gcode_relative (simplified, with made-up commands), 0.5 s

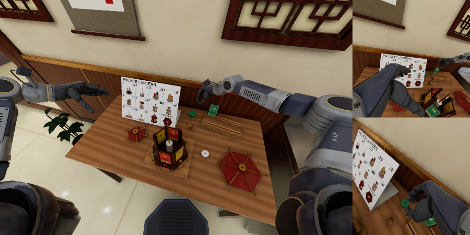R 657 -137 233, -6 32 -95, 98 17 0, 17, tips 15 31 124, 23 63 125, 7 64 125, -10 40 66, -22 38 59. L 489 323 389, -11 -78 -62, -99 14 0, 96, tips 15 12 123, 21 -106 124, 4 -106 125, -13 -107 122, -28 -104 102. Base. Camera 111 1 738, 64 0 -77, 1 -100 0

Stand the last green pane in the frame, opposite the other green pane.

T1 G91 G1 X22.3 Y-64.8 Z-12.0 A-0.8 B-0.1 C-19.5 S17.1
